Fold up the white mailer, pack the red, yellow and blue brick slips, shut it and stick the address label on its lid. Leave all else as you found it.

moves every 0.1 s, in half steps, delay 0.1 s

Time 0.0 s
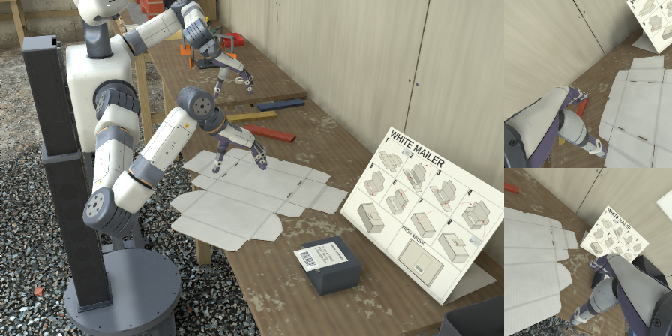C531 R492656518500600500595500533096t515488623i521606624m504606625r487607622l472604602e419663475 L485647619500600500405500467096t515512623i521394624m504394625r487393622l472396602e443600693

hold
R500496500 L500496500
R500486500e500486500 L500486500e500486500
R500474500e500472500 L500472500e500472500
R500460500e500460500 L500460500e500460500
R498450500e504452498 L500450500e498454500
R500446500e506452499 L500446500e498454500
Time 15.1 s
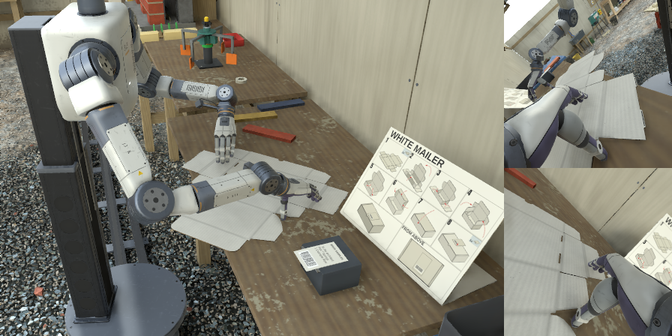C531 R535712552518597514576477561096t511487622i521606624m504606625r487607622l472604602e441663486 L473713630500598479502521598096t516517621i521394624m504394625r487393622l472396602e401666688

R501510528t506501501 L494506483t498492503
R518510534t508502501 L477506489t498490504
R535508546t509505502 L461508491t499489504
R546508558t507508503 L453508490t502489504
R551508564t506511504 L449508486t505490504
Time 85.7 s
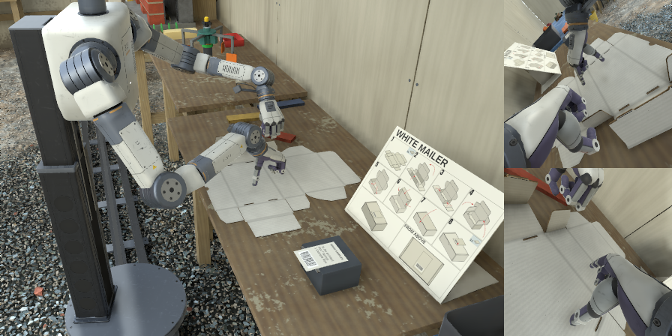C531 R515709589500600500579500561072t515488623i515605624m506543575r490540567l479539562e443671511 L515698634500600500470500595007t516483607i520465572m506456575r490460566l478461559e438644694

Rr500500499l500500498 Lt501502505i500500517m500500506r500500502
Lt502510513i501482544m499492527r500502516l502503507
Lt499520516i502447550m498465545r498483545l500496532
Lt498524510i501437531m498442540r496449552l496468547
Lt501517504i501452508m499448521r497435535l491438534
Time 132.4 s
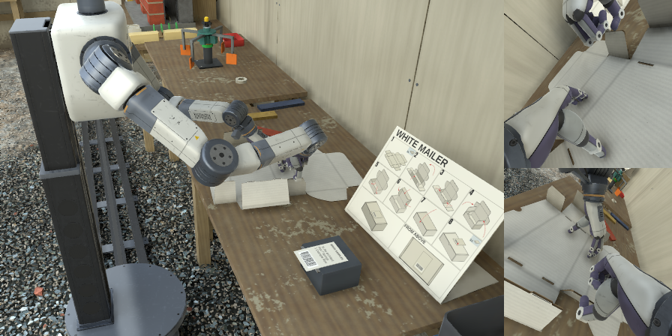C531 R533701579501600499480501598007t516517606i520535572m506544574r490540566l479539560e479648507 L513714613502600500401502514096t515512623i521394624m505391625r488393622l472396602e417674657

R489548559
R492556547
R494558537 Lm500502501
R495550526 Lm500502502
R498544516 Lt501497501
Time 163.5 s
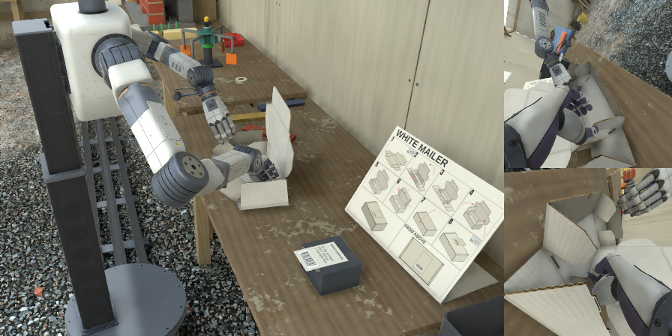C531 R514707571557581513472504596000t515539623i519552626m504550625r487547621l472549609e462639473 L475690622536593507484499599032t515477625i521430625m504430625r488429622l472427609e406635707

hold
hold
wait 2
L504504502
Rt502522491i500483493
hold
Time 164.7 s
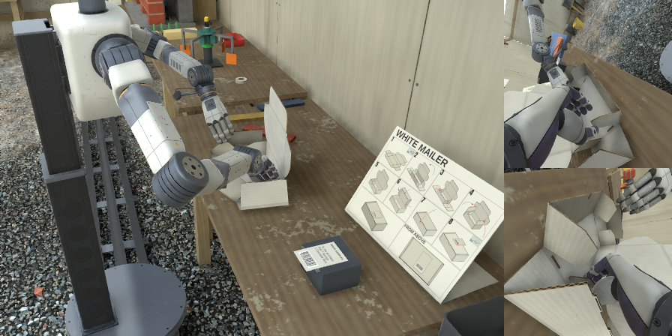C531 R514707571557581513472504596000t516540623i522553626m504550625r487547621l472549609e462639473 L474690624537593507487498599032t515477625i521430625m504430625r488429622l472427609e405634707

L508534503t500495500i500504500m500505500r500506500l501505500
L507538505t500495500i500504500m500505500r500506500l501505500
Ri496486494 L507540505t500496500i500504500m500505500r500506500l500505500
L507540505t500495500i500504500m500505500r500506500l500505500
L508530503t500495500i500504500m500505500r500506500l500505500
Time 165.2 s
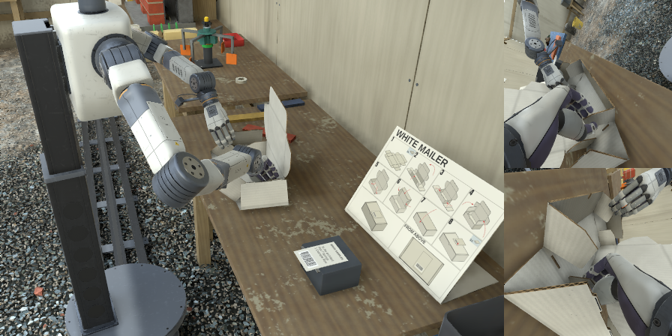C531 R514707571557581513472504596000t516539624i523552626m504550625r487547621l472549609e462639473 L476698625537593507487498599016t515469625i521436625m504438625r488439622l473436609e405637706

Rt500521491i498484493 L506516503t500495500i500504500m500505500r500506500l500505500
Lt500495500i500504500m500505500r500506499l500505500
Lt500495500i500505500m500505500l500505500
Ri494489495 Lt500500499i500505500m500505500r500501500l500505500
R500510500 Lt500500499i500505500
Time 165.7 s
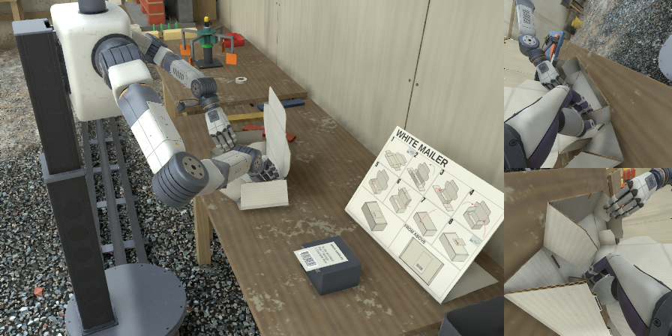C531 R514707571557581513472504596000t517538624i527551626m504549625r487547621l472549609e462639473 L476701625537593507487498599004t515463625i521443625m504446625r487447622l472443609e405638705

Li500505500m500501500
Ri497484493r501498499 Lt500491498i500502499m500501499r500502499l500503500
L508502501499500508500t501482494i499505497m500503498r500503499
L522502505498500520500t503474490i499509495m500506497r500503498
Ri492490496m500497499 L533502508494500530500t503474489i499511495m501507496r501504498
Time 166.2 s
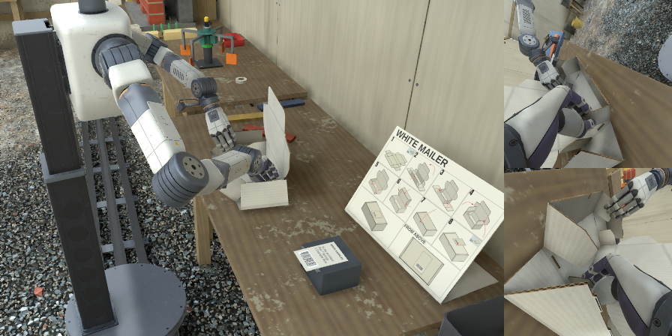C531 R514707571557581513472504596000t517537624i528551625m504549625r487546621l472549609e462639473 L477702625536593506488498599000t515462624i521448625m504448625r487448622l472449609e405638705

L537504508494500534500m501508496
Rt498524490i493488494 L537508508492500533500t503476490e553490474
Rt500521491i497483492m501495497 L536512506492500533500
Ri499481492 L534516506494500534500
L532518506494500534500
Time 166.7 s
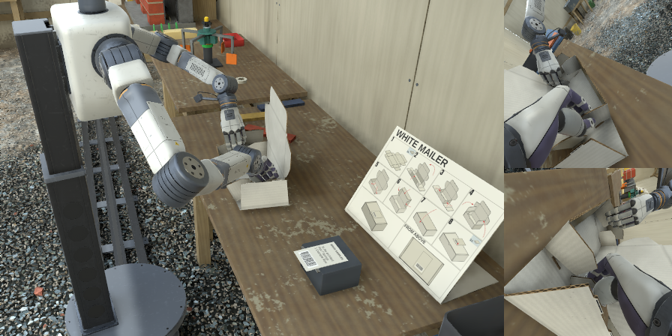C531 R514707571557581513472504596000t514540623i519553626m503550626r487547621l472549609e462639473 L483703627510600502488500599000t515460624i520448624m504448625r488447622l472449609e417635700

R502508498501500494500t502520492i502480491 L531522508494500530500
R500510498502500482500 L529528508495500524500
R498512498505500472500 L524526505496500514500
R498512498506500466500i501482492 L512518501499500506500
R498512498506500464500
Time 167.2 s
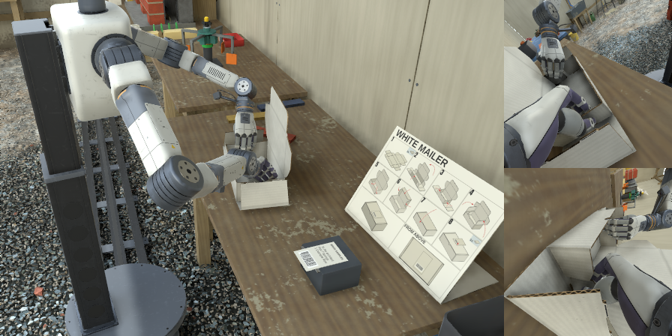C531 R513708571564575515473505596000t514539624i519552626m504550625r487547621l472549609e458641472 L489707628487599497489502599000t516460624i520448624m504448626r488448622l472449609e427638690

R498510498506500464500
R500510498506500466500 Lt501477490i500510496
R500510498506500466500t502522491i500484493
R500510498505500472500
Ri501483492
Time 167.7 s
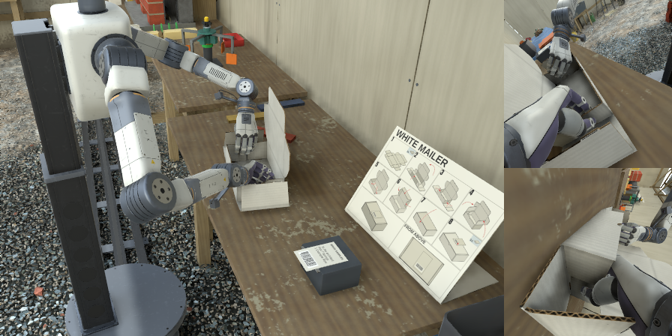C531 R513708571583553519474507596000t514538624i519551625m504550625r487547621l472549609e441652473 L489707628486599497489501599000t516460624i522448625m504448626r488448622l472449609e427638689

Ri503482492
R502510496498500496500
Ri501484492
hold
Lt500482493i499507497m500507496r500503499
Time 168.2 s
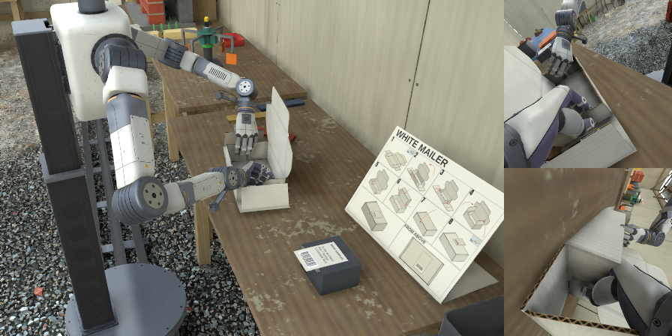C531 R513708571586548519475508596000t514538624i519551625m504550625r487547622l472549609e438654474 L489707628486599497489502599000t516460624i522448625m504448626r488448622l472449609e427638689

Lt500494498i499502499m500502499r500501500
Lt500501500i500499500m500499500r500499500l500499500
Lt500503500i500497500m500497500r500497500l500496500
Lt500505500i501495500m500495500r500496500l500495500
Lt499517500i501484501m500484500r500487500l500480500
L502502500t499527500i500477501m500473500r500477500l500472500
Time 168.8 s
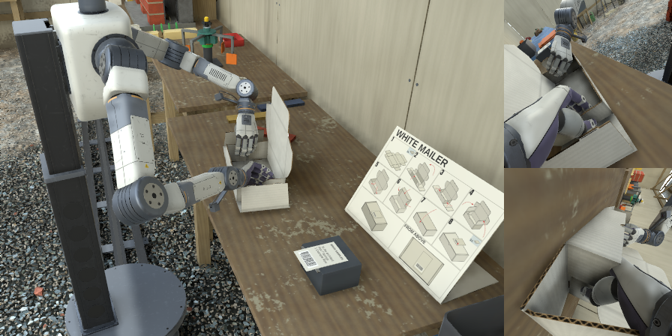C531 R513708571586548519475508596000t514538624i519551625m504550625r487547621l472549609e438654474 L489708628487599497489501599003t516463624i522445625m504445626r488445622l472447609e427638689

Lt499534500i499470501m500470500r500464500l500468499
R500510498 Lt500532499i499463498m500468500r500463500l499468494
Li499473498m500477500r500477500l501480494
Lt500512498m500484499r500488499l501489494
Lr500494499l501495497
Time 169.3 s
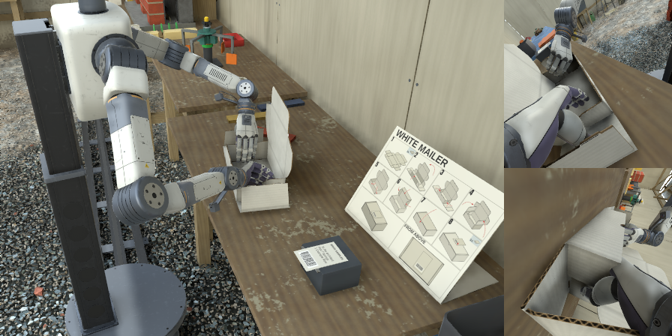C531 R513708571586548519474508596000t514538624i519551625m504550625r487547621l472549609e438654474 L489708628487599497489501599093t515507624i522398625m504401626r487399623l471401605e427638689

hold
hold
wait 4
Ri500485493
hold
Rt500522491i498488495 L500498500
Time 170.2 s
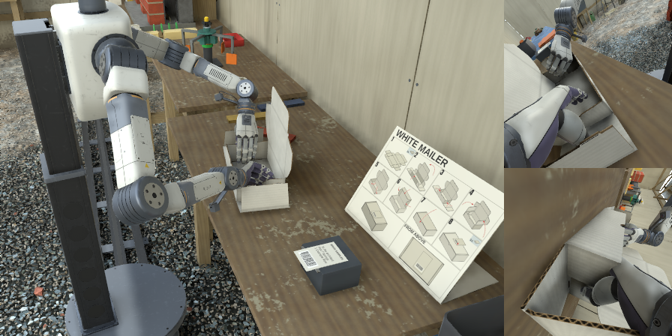C531 R513708571586548519474508596000t515538624i522551625m504549625r487547621l472549609e438654474 L489708628487599497489501599096t515512623i521394624m504394625r487393622l472396602e427638689

Rt497524490i494495498m500498498r500499500 L504484500
Ri495493497m500498499 L508466503
Rt498522491i497487495m501495498r501498499 L510444503
Rt498520492i498484493m501494497r501497498 L510432501e508466517
L508440499496498500500e504470517
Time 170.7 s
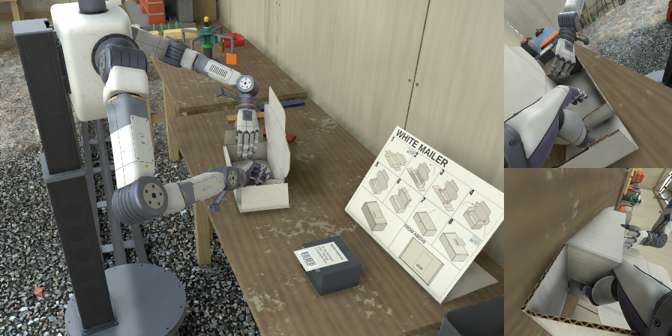C531 R513708571586548519474508596000t516539624i522553626m504550625r487548622l472549609e438654474 L490702629487599497489501599096t515512623i521394624m504394625r487393622l472396602e428636691

Ri497486494 L508454499492498499500
Rt498523490i495490496m500496498 L504468498488498497500
L504474500489498495500
Rt499522491i497486494 L502478502489498495500
L501478506489498495500
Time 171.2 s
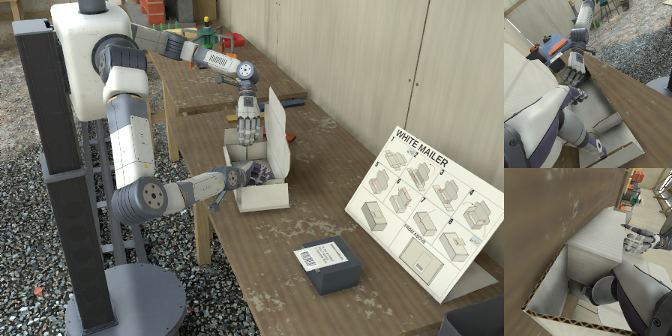C531 R513708571586548519475508596000t516539624i522552626m504550625r487547621l472549609e438654474 L491691628489599491487508599096t515512623i521394624m504394625r487393622l472396602e427632694

L501480508486498496500
Rt499521491i499484493 L500482514486496496500
L500486518486496496500
Ri497486494 L500490520489498495500
Ri494491496m500497498 L497496522489498495500
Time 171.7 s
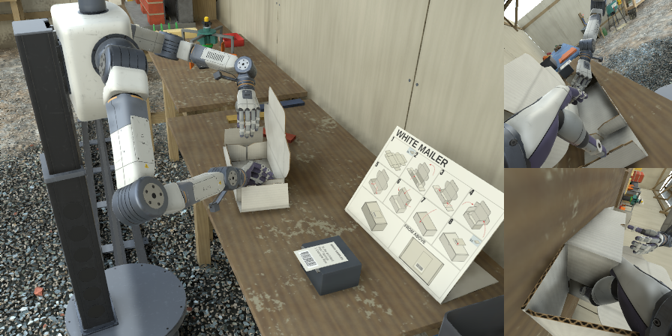C531 R513708571586548519474508596000t517537624i527550626m504549625r487547621l472549609e438654474 L492686630493598480485519597096t515512623i521394624m504394625r487393622l472396602e422633697

L497500524489498495500
Ri497487494 L497506524486498496500
L499510524488498497500
L500518520488498497500
L500522520489496495500
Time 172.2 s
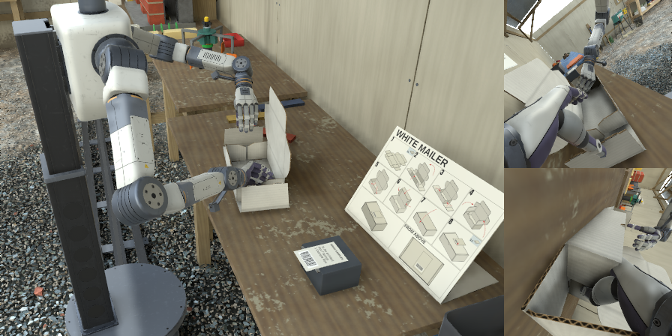C531 R513708571586548519475508596000t516538624i523552626m504550625r487547621l472549609e438654474 L491686636498595470485530594096t515512623i521394624m504394625r487393622l472396602e416637700

L498530518487498494500
L500532516489498495500
L501534512489498495500
L501534512488498497500e491520491
L499536512488498497500e491520491
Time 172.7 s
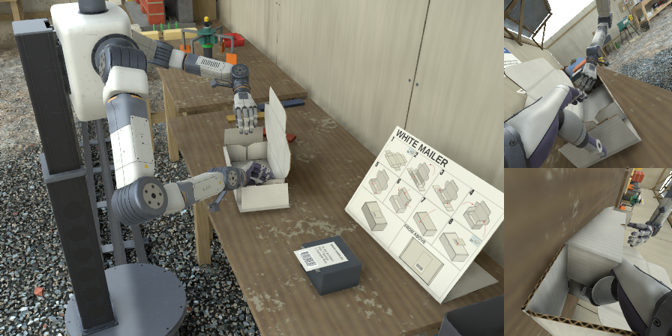C531 R513708571586548519475508596000t516538624i523552626m504550625r487547621l472549609e437654474 L491692639503592460485540590096t515512623i521394624m504394625r487393622l472396602e412642698

Ri496486494 L501536512489498495500e493520489
L501534512487496494500
Ri497485493m501495498 L501532512487498494500
Ri499484493 L499530512488498497500
Ri500483492 L501528512489498495500
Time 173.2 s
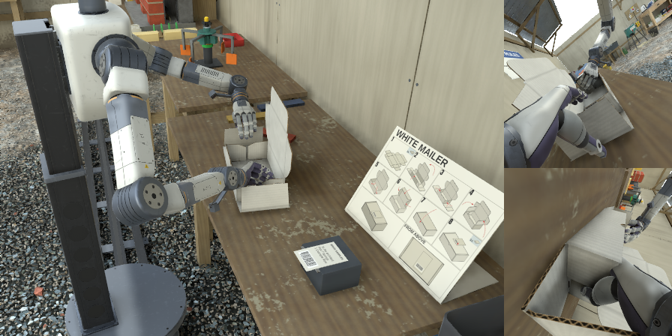C531 R513708571586548519475508596000t514538624i519552626m504550625r487547621l472549609e438654474 L491700642507586450484550585096t515512623i521394624m504394625r487393622l472396602e411648695

L499522512490498497500
L499518508492498497500
Ri497487494m500496498
L502506502
hold
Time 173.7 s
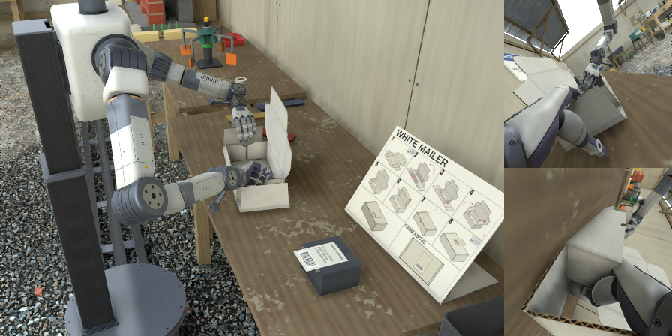C531 R513708571586548519475508596000t515537624i524550625m504549625r487547621l472549609e437654474 L491705644510582444485557581096t515512623i521394624m504394625r487393622l472396602e410651692

hold
L500500500
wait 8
Rt501523491i497486494
hold
hold
hold
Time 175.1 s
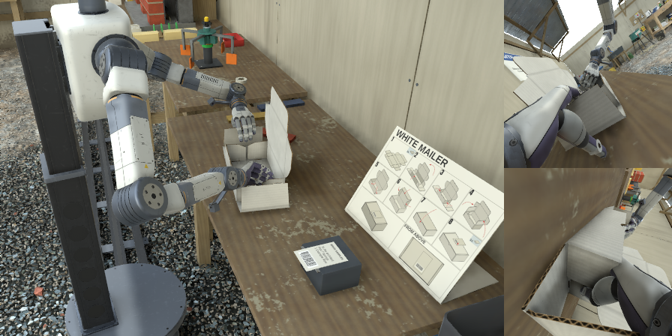C531 R513708571586548519475508596000t515538624i522551626m504549625r487547621l472549609e438654474 L491705644510582444485557581096t515512623i521394624m504394625r487393622l472396602e410651692

hold
hold
Ri498485493
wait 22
Rt502523491i497484493
hold
hold
hold
hold
hold
hold
hold
hold
hold
hold
hold
hold
hold
Rt502524490i496484492 L506504487
L509506473
L510500465
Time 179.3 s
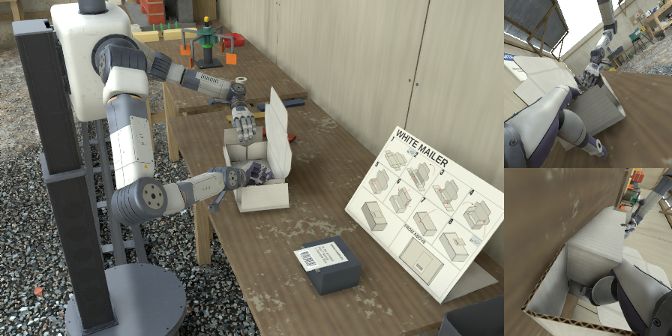C531 R513708571586548519475508596000t515537624i523550626m504549625r487547621l472549609e437654474 L491705644510582444485557581096t515512623i521394624m504394625r487393622l472396602e411651692

L510490467502502500500
L507476473504502500500
L507468477506500501500e500484514
L505466474e500484514
L508468471
